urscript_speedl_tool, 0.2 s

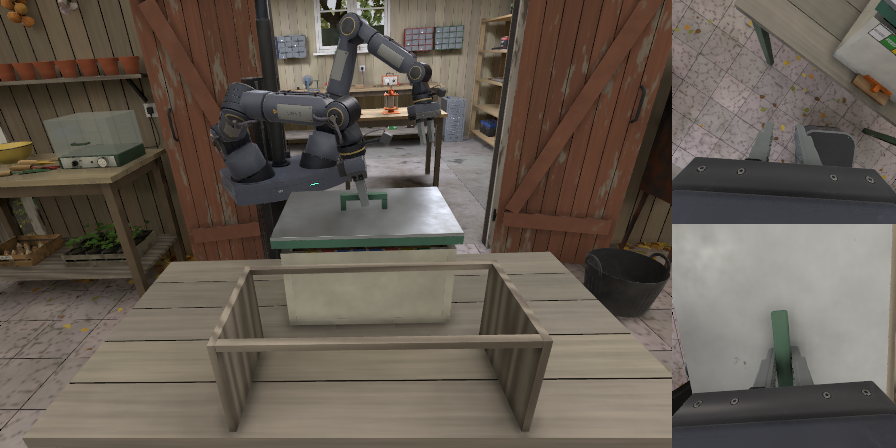R 56 349 873, 21 98 -1, -5 0 -100, 18. L 310 299 1298, 12 97 -23, -88 0 -47, 28. Base. Camera 639, -2 43 90, 100 5 0

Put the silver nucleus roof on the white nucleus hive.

speedl(in_tool([0.015, -0.003, 0.012, 0.02, -0.01, -0.05]), a=5) # right
rq_move(255) # right
speedl(in_tool([0.000, 0.000, 0.000, 0.00, 0.00, 0.00]), a=5) # left
rq_move(190) # left
set_base([0.000, 0.000, 0.00])
